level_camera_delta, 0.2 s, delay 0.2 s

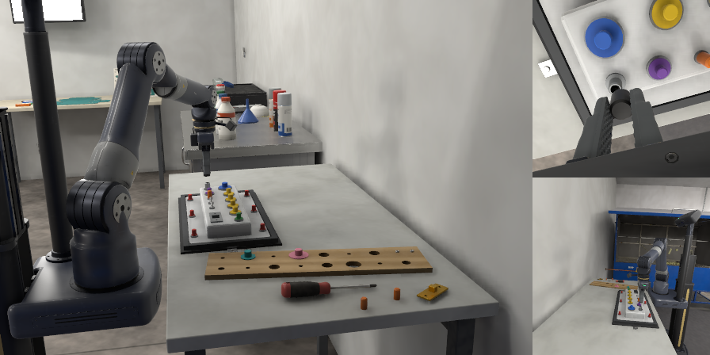R -195 413 1646, -1 100 -1, 15 -1 -99, 20. Base. Camera 531, -1 26 97, 100 3 0

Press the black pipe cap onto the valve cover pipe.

R499508507501500500480 B500500500
